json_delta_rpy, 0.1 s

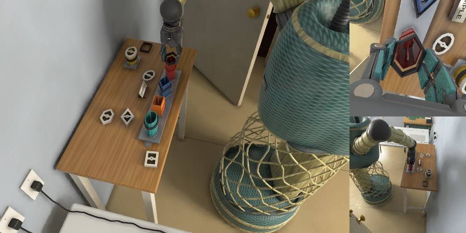R 557 -234 978, 0 0 -100, 98 -21 0, 51. Base. Camera 539 725 1811, 0 -60 -80, -100 -1 1

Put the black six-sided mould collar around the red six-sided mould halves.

{"arm": {"position": {"x": 0.1, "y": -0.2, "z": -2.7}, "grip": 0.39}}
